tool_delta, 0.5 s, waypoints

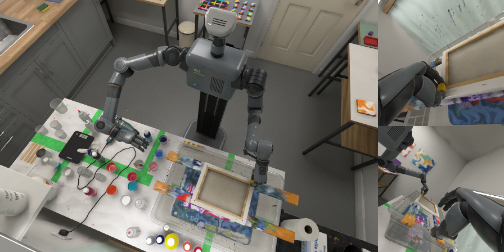R -240 999 401, 58 77 -27, 70 -63 -32, 55, tips 17 11 124, 27 82 125, 6 83 125, -16 82 121. L 364 1110 232, -4 99 -11, 1 12 99, 0, tips 15 -38 121, 25 -62 126, 6 -46 121, -14 -43 56. Base. Camera 1365, 1 89 46, 100 -1 0

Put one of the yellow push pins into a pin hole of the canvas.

R497502502500500500500t500499500i500500500m500500500 L499499498500499500506t500504501i500497499m500496501r500500500 B500500500
